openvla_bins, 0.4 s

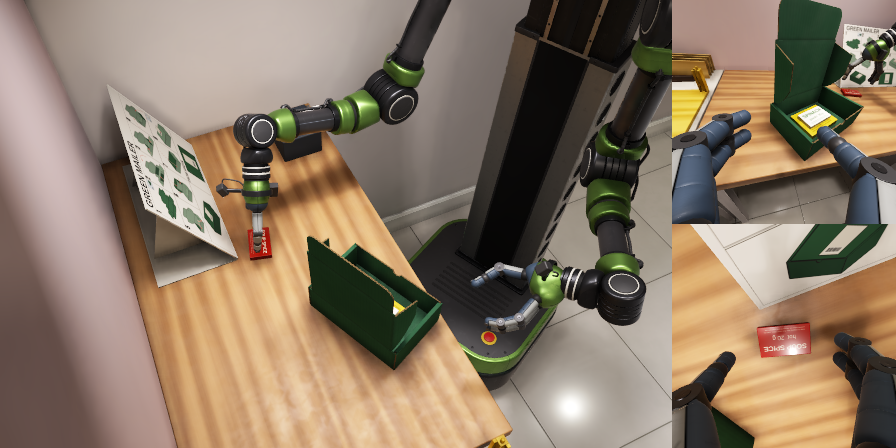R -186 1 1373, -12 63 77, -15 -77 61, 108, tips 0 -63 145, 12 62 147, -12 62 147. L 288 150 1137, -93 33 17, -16 -78 61, 72, tips 0 45 145, 12 -44 147, -12 -44 147. Base. Camera 1158, -1 -62 -79

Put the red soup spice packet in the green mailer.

128 153 161 128 128 128 204 128 131 128 128 127 128 128 126 128 128 128 128 128 128 128 147 128 128 128 128 128 128 128 128 128 128 128 128
